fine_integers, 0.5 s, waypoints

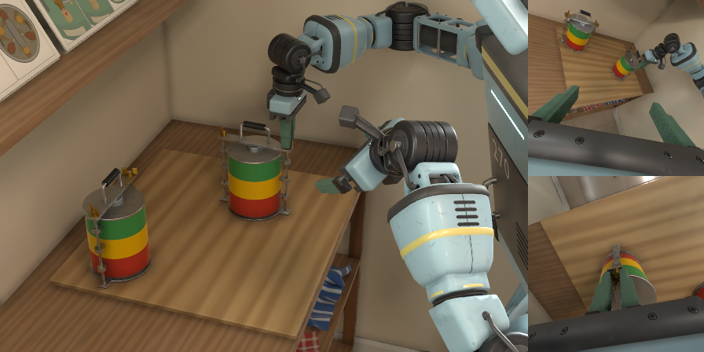R 445 -412 209, 1 0 -100, 41 91 0, 13. L 390 71 438, 33 -77 -55, -71 -59 38, 110. Base. Camera 579 1136 1074, -4 -85 -53, -100 5 0
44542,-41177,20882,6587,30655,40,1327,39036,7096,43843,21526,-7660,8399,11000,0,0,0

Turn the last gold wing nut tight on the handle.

44542,-41158,20982,17544,25917,-85,5,38992,7103,43906,21540,-7635,8423,11000,5,-21,2
